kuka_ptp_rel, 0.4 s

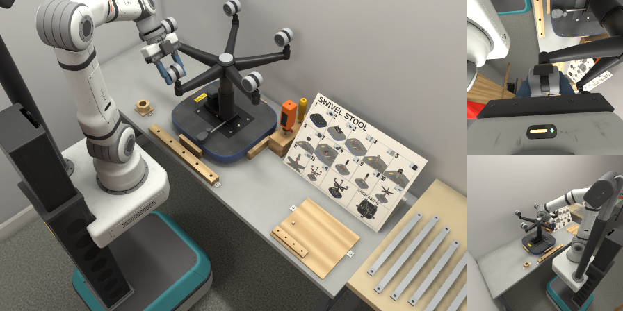R joints -31 -7 130 -30 78 -49, 338 37 1075, 1 -56 -83, 100 2 0, 47. Torso joints 454. Base. Camera -239 -814 1965, 43 44 -79, 72 -70 0

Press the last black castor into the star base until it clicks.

PTP_REL {A1 -0.11, A2 0.23, A3 0.07, A4 -0.17, A5 -0.07, A6 0.33}
GRIP(64.5)
